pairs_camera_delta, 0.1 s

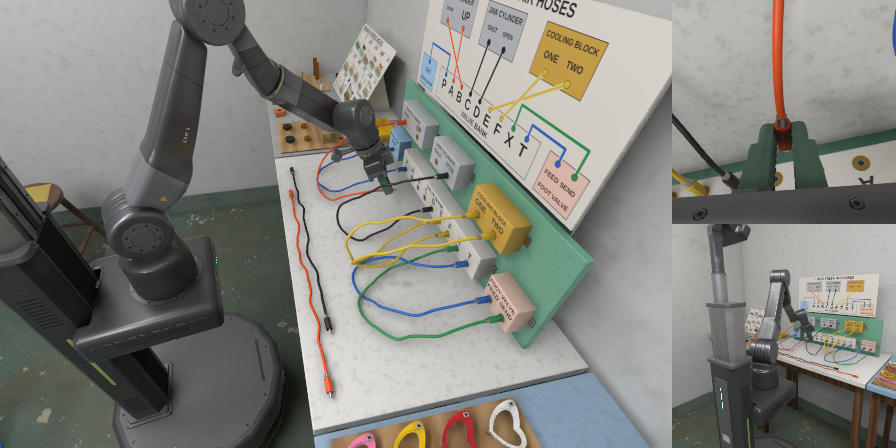R 140 -99 935, 43 67 60, 4 -68 73, 12. Base. Camera 1439, 0 -74 -68

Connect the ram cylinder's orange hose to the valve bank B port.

position x=+16 y=-3 z=+6 rotation rx=+0.1 ry=-5.8 rz=-5.8 grip=-12 | base forward=+0 left=+0 turn_left=+0.0
